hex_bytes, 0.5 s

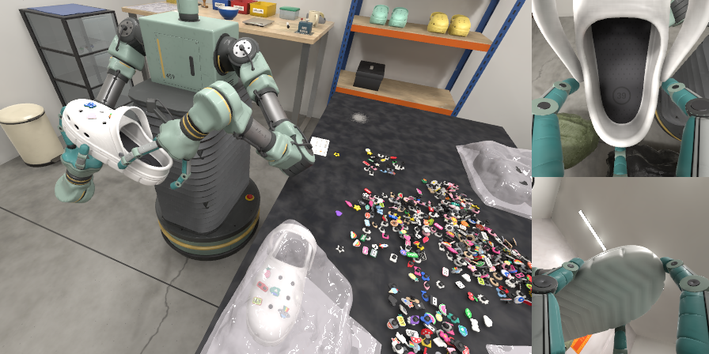R -391 344 548, 50 -86 -2, -63 -35 -69, 117, tips 0 -65 147, 58 34 148, -59 34 148. L -242 396 501, -70 71 8, -13 -24 96, 128, tips 0 72 147, 62 -36 147, -62 -36 146. Camera 583, 5 64 77, 100 -7 0

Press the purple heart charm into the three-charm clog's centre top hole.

8008008008008008004848008008008008008008008008007BE7EF5837FB7E681D46E80075E7FF76F84E7FE899861803
